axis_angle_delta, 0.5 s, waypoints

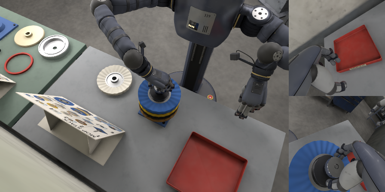R 478 -30 210, 0 -1 -100, -37 93 -1, 59, tips 15 10 125, 24 84 126, 7 84 126, -10 40 66, -22 39 59. L 449 300 271, 0 0 -100, -98 -19 0, 50, tips 15 -15 124, 24 -79 125, 7 -80 125, -10 -40 66, -21 -39 59. Base. Camera 948 176 994, -44 -27 -86, -48 88 -3

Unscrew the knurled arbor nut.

right position: -0.1 0.1 0.1; rotation: 0.01 -0.01 -1.00 47.3; gripper: 5.9; thumb: 0.0 0.0 0.0; index: 0.0 0.1 0.0; middle: 0.0 0.0 0.0; ring: 0.0 0.0 0.0; little: 0.0 0.0 0.0
left position: 0.0 0.0 0.0; gripper: 5.0; thumb: 0.0 0.0 0.0; index: 0.0 0.0 0.0; middle: 0.0 0.0 0.0; ring: 0.0 0.0 0.0; little: 0.0 0.0 0.0
base: 0.0 0.0 0.0
